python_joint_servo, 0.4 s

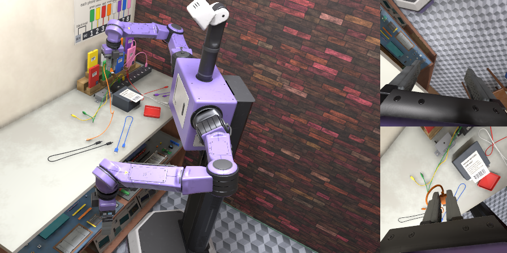R joints 82 99 109 124 50 123 55, 369 -437 281, 3 -8 -100, -95 -30 0, 15. L joints 147 76 24 108 -54 -92 51, 450 420 199, 0 0 -100, 0 100 0, 94. Torso joints 826. Base. Camera 549 1213 1215, -30 -75 -59, -95 24 18
right.servo_j([1.432, 1.731, 1.911, 2.162, 0.872, 2.153, 0.952])
right.gripper.move(0.015)
left.servo_j([2.572, 1.319, 0.414, 1.877, -0.935, -1.610, 0.888])
left.gripper.move(0.094)
torso.move(0.826)
base.move(0.000, 0.000, 0.000)

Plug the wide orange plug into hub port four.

right.servo_j([1.431, 1.847, 1.841, 2.143, 0.906, 2.040, 0.885])
right.gripper.move(0.000)
